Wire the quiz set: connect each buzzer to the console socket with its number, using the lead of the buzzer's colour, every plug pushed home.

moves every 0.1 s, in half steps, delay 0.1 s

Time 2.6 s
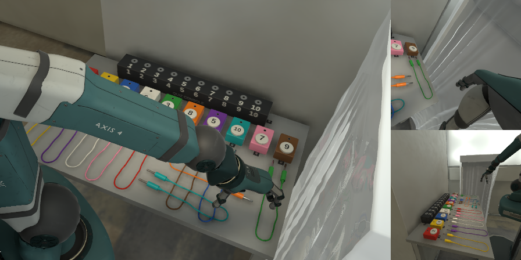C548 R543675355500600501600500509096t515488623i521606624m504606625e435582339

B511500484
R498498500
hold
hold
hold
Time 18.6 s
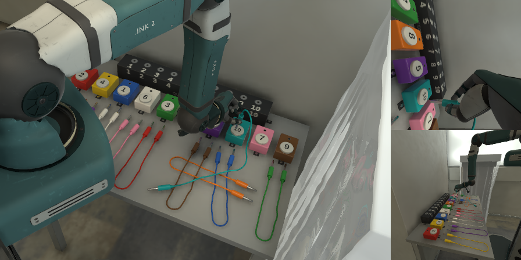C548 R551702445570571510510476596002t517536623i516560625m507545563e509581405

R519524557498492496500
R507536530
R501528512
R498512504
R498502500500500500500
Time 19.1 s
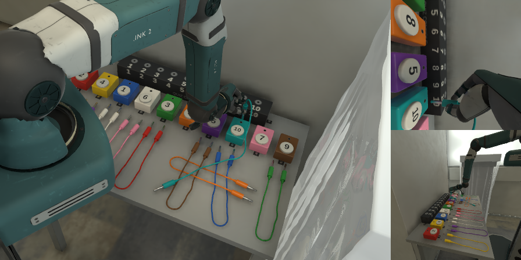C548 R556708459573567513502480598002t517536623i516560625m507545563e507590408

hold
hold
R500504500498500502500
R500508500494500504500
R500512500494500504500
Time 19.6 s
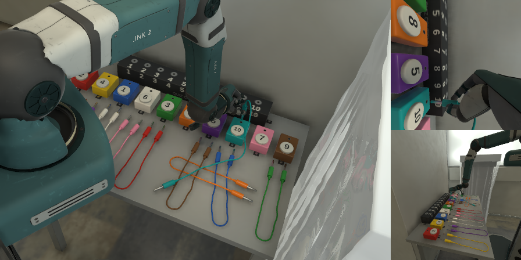C548 R556709459572568512502481598002t517536623i516560625m507545563e507590408

R500512500
R500512500
R500512500
R498510500
hold
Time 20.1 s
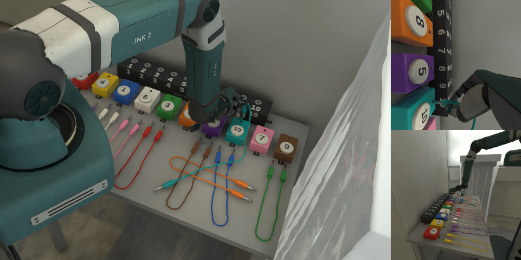C548 R556713459571569511502483598002t517536623i516560625m507545563e507592408

R500500500
hold
Rt501515495
R500500500t502521492i503481493
R500502500500502504500t502522491i504480492
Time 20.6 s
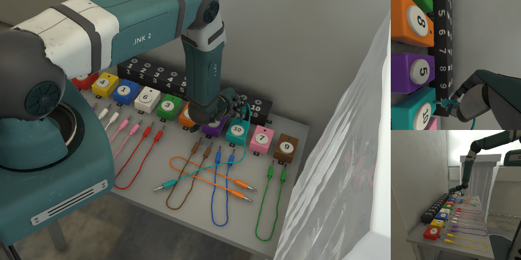C548 R556713459571569511502483598002t517536623i516560625m507545563e507593407

R500508500i504479491
R500512500
R500514500
R500514500
R498514500
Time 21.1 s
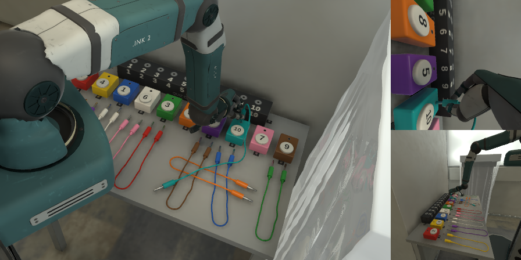C548 R556715459570570510503483598001t517537623i517560625m507545563e507594407

R500508500
hold
hold
hold
R500502500t503517493i502482493
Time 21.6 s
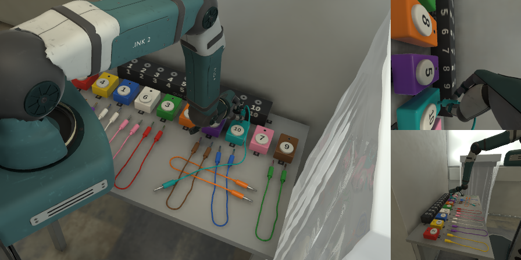C548 R556716459570571510503483598001t517537623i517560625m507545563e507596407

R500500500498498500500t501507498i501493498
R500490500490496501500t500499500i500501500
R502480500482492499500t500498500i501502500
R502472502478490497500
R502472502478490499500t499500500
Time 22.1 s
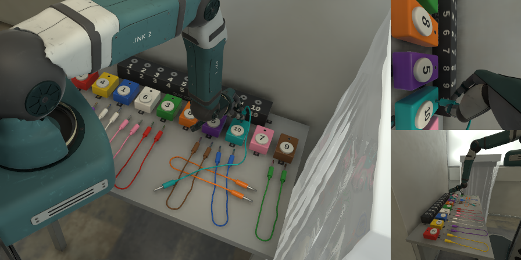C548 R556713459570571507499492600004t518534624i517562625m507545563e507592408

R502484500486494501500
Rt499498500i499500500m500499503
Rt499497500m500499507
Ri499501501m499499509
Rt498502501i499497501m499500509
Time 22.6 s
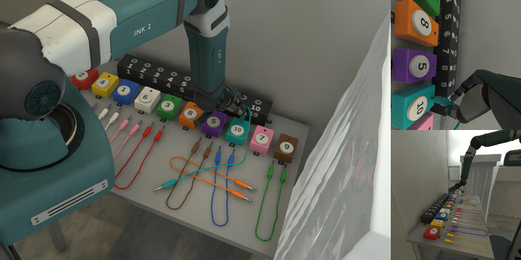C548 R557710459570571503495500600006t517532624i516562625m507543567e507586408

Rt499502501
Rt499503501i500494500
Rt500505500i501493499
Rt500505500i501493500
Rt500505500i501494500
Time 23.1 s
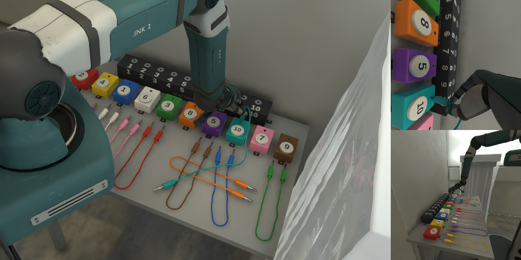C548 R557710459570571503495500600000t515536625i516556626m506544574e507586408

Rt500502499i501497499
Rt501509497i502490496m500500498
R500502498t501515495i502484494m500500497
R502508498t501517495i502483494m500500497
R502516498t501516495m500500497
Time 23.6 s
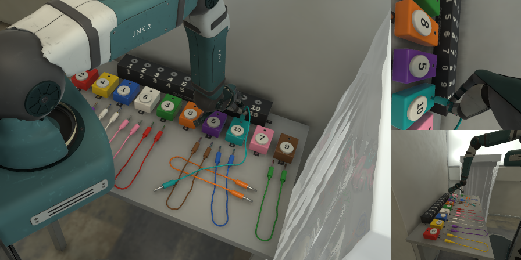C548 R557710459570571503495500600000t515538624i516555626m506544572e507586408

R500524498i503483494m500500497
R500530498m500500497
R500534496m500500497
R500536496
R502526498m500500497
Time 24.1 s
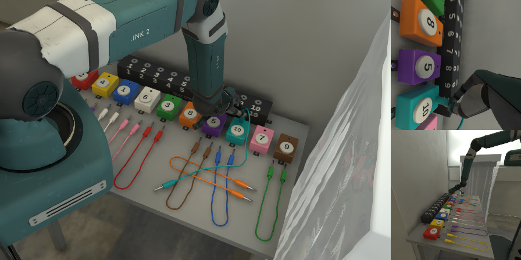C548 R557714459571571504495499600000t513539624i516556627m506544568e507590408

R498520496
Rm500500497
hold
hold
R500512496t504512496i503485495
R500504496t503502498i501496497m500500502
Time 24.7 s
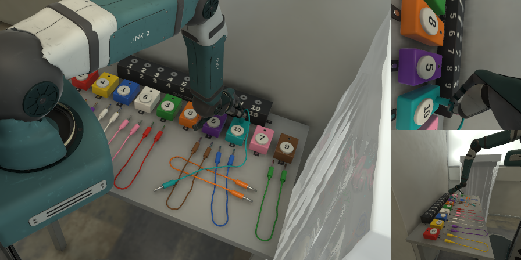C548 R556714459571570504495499600000t513539624i516556627m506544564e506591408

R500502496t502491500i499508499m500500507
R498500496t502487500i499512499m500500506
R486486497498498500500t501486500i499512499
R470466496500496500500t500492500i499509499m500500502
R455446484500496500500t500497500i500503500m500500502
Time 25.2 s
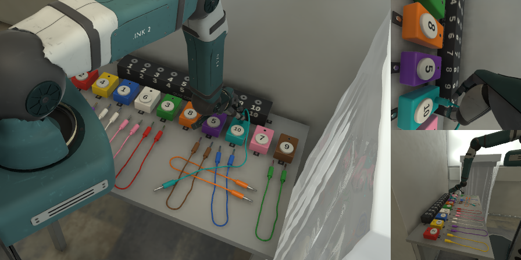C548 R554712458570571504494500600014t515527624i515567625m506544570e506588408

R448430471500496500500i500500501m500500502
R449420448500500502500m500500502
R452420428500504504500i500498500m500500502
R446440415502506506500m500500502
R433466409502506508500
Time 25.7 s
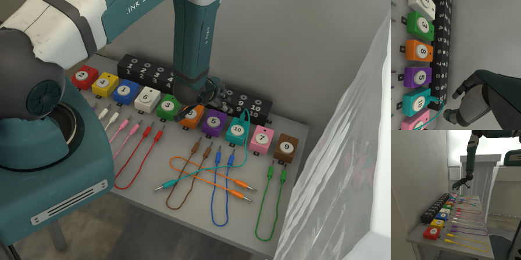C548 R540693445569572505494499600016t515525624i515568626m506543573e503566408

R421492410502504508500
R414512414502502508500
R412522416502502508500
R410526414500500508500
R408524417500500508500
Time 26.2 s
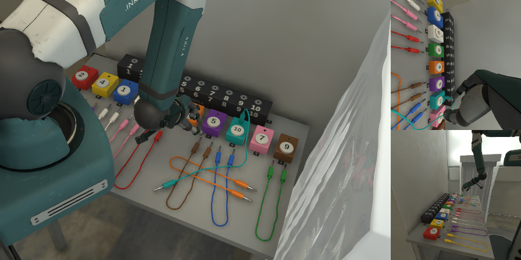C548 R518693422564577505497496600016t515525624i515568626m506543574e502564408

R410528418502498508500
R418546426502498508500
R431564437500498506500
R458578460500500504500
R481582483500500504500
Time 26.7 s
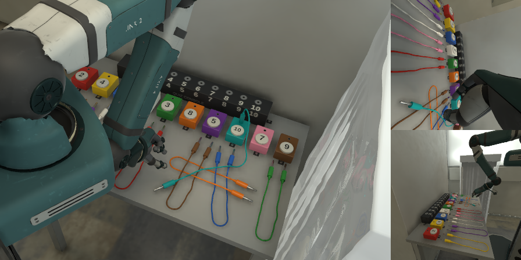C548 R496705403558581506496495600016t515525624i515568626m506543574e499587413

R494572494
R498552498
R498528500
hold
hold
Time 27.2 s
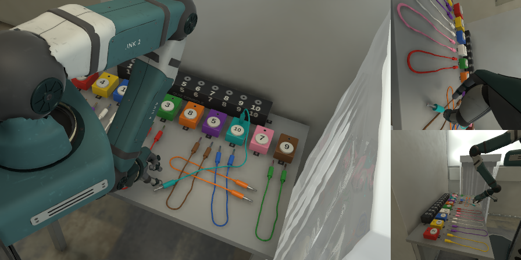C548 R495720402557582506496495600016t515525624i515568626m506543574e498603412

hold
R516512501500506500500
R532526502502510500500
R534536502502510500500
R528542503500508500500
R516538501
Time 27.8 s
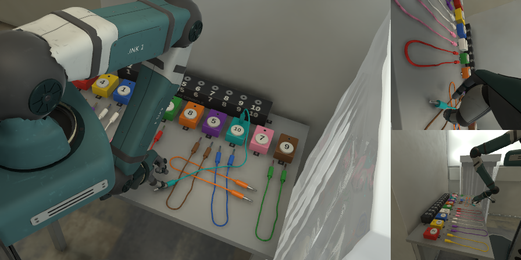C548 R500724402558582504502494600016t515525624i515568626m506543574e501606409

R506530500
R502516500
hold
hold
R502500502503512516500t502503501i500495500
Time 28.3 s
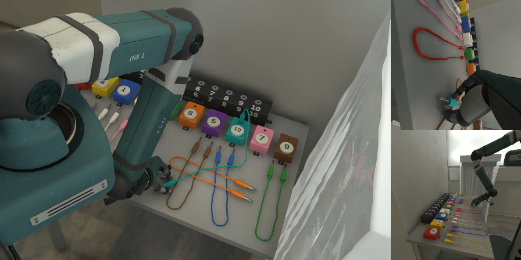C548 R502731402558582502503495600015t514526624i515568626m506543574e502610407

R504496504503524530500
R506496502506530534500t502504501
R506498502508534534500t502504499i500496499
R506498502510538534500t503508498i501492498m500500498
R506498500512540531500t504509498i501491498m500500497
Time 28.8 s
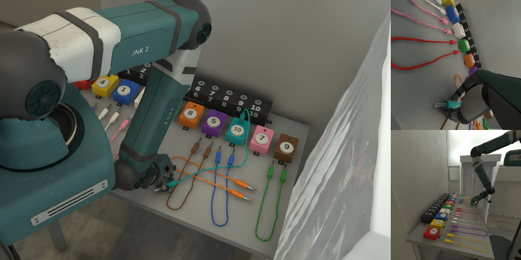C548 R503730402538593495526494596010t512529625i515563626m506544574e505603407

R506498498515542529500t503506499i501494499m500500497
R506498498517544529500t501501500i500499500m500500497
R506500498519544529500m500500497
R504500498521546527500m500500497
R504500496523546523500t500502500i500498500
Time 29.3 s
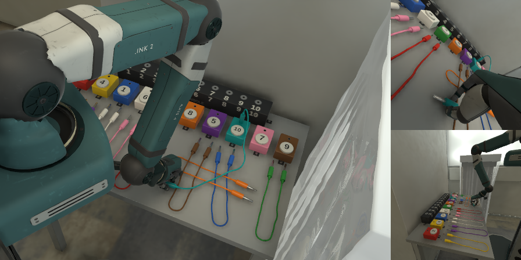C548 R503730402508600501563494578005t514532624i516560625m506544570e509599404

R504502494525544521500t500501500
R504502494527542519500i500499500m500500501
R504502494529542517500m500500502
R502502492531540514500t501500500m500500503
R500504492533536512500i500499499
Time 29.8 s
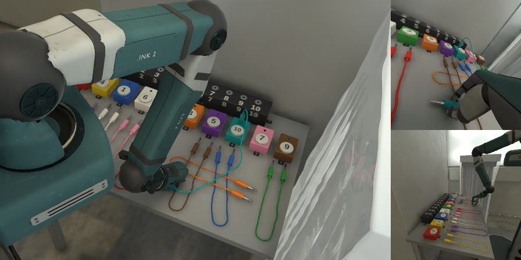C548 R503730402493597525589495545005t513532624i516560626m506544569e512603401

R500504492532534508500m500500502
R500506494532530506500i500499500
R500506494532528506500m500500501
R500506494534524504500t501499500m500500501
R500508494534522500500
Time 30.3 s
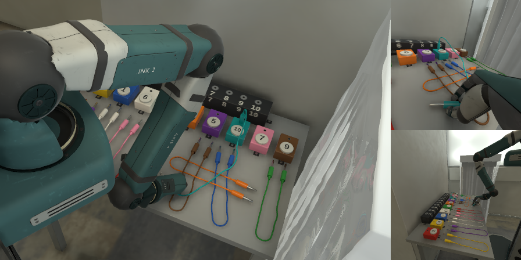C548 R503730401496584554599495514005t514532624i516561626m507544572e511613397

R498510494532518500500i500499499
R500508496520510499500
Rm500500501
hold
R502502500500500500500t499501501i500498500
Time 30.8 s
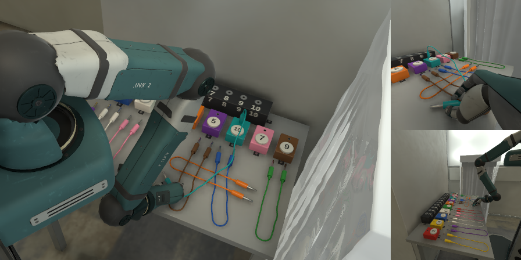C548 R503731401504571571600495500005t516532624i516561625m507544573e509623394

Rt499502500i500497499m500500498
Rm500500497
Ri500497499
Rt499500500i500499500m499500500
Rt499498500i500502500m500500502
